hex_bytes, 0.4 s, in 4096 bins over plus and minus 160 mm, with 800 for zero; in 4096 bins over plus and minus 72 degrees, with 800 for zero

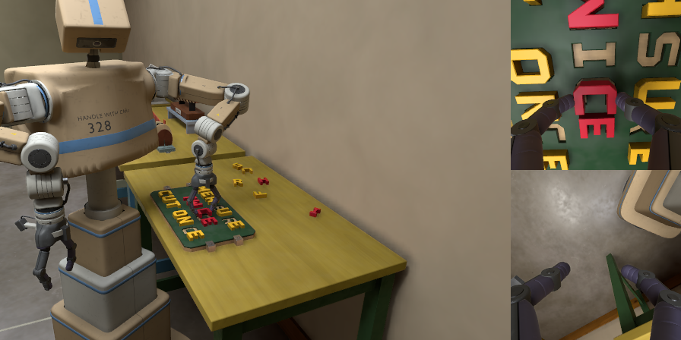R -434 600 814, 0 100 0, 21 0 98, 59, tips 0 -38 146, 0 37 146. L -151 673 1332, 0 100 0, 88 0 47, 44, tips 0 30 146, 0 -31 146. Base. Camera 701, 2 36 93, 100 -5 0

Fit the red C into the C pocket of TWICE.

80080080080080080087B80080080080080080080280280B800800800C49800800800800800800800800800
